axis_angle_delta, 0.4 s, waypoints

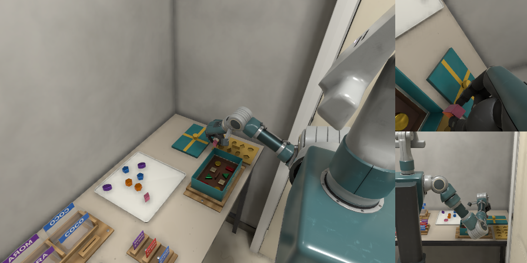R 400 -506 916, -2 -30 -95, 100 -7 0, 7, tips 15 30 125, 16 61 125, 7 44 66, -10 41 59, -22 40 53. Base. Camera 170 287 1628, 29 -72 -63, -92 -40 4

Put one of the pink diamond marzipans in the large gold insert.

position: -8.1 -12.1 -1.6; rotation: -0.02 0.01 -1.00 21.0; gripper: 0.0; thumb: 0.0 0.7 -0.2; index: 0.1 -0.7 -0.2; middle: 0.0 0.0 0.1; ring: 0.0 0.0 0.1; little: 0.0 0.0 0.0
base: 0.0 0.0 0.0
